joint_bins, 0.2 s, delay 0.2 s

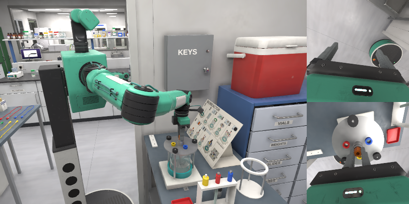R joints 93 86 -109 123 -99 77 54, 417 -440 236, 0 0 -100, -27 -96 0, 18. L joints 7 64 -8 86 64 -88 0, 482 627 130, 0 0 -100, 0 -100 0, 110. Torso joints 825. Base. Camera -71 -1137 736, 41 84 -35, 90 -44 -2

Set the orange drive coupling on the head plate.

128 128 128 128 128 128 128 70 128 128 128 128 128 128 128 255 128 128 128 128
